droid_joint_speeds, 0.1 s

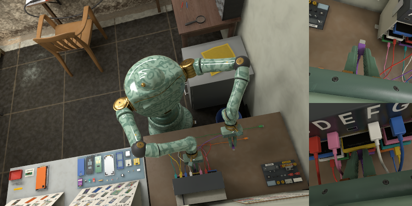R joints 116 9 -115 91 -141 92 -98, 604 -54 144, 58 -23 -78, -36 -93 0, 11. L joints 133 50 -124 110 -116 50 -146, 600 208 222, 60 -24 -76, -37 -93 0, 14. Torso joints 263. Base. Camera 728 -107 1577, -41 3 -91, 48 86 -18

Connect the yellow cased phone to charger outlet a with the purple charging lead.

[0.05, -0.04, -0.01, 0.15, -0.02, 0.11, 0.14, 1.00, 0.02, 0.03, 0.00, 0.04, -0.02, 0.01, 0.01, 1.00, 0.000, 0.000, 0.000, 0.00]
